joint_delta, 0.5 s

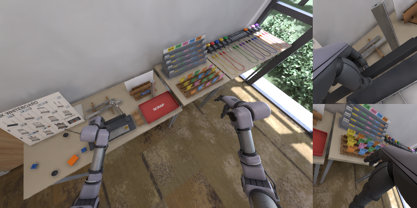R joints 8 35 117 30 -84 15, 500 -400 286, 0 0 -100, 100 0 0, 96, tips 15 -12 123, 26 105 124, 5 106 125, -16 106 122, -40 102 103. L joints -9 14 112 -7 -69 34, 436 380 148, 4 1 -100, -89 -46 -4, 16, tips 15 -32 124, 22 -63 125, 5 -63 125, -12 -43 55, -28 -40 50. Torso joints 532. Base. Head 0 63. Camera 223 0 885, 45 0 -89, 0 -100 0

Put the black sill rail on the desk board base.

Rt500500500 L494482425479581508485t504472489i499515495m500514494r500500500l500501501 B500500500
